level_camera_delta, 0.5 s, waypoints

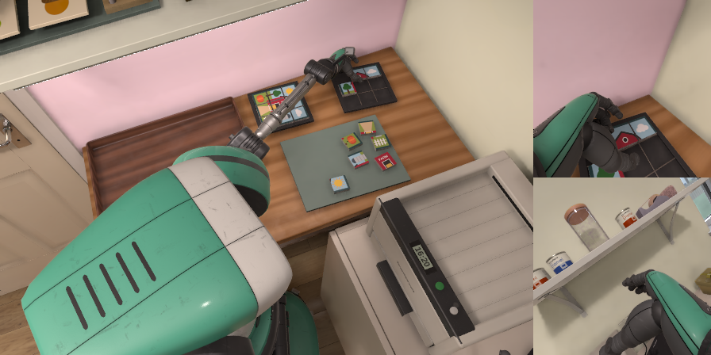R 364 718 48, 57 15 81, 81 -26 -52, 96, tips 15 -12 123, 21 106 124, 4 106 125, -13 107 122, -28 104 102. L 219 1037 983, 69 72 8, 7 5 -100, 41, tips 15 -8 125, 15 -85 126, 6 -43 72, -10 -40 64, -22 -40 57. Base. Camera 1096, -6 87 49, 100 7 0

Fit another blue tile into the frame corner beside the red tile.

R500500500t500500500 L489499425499567500499t500499500i500499500m500500501r500500502l500500502 B500500500
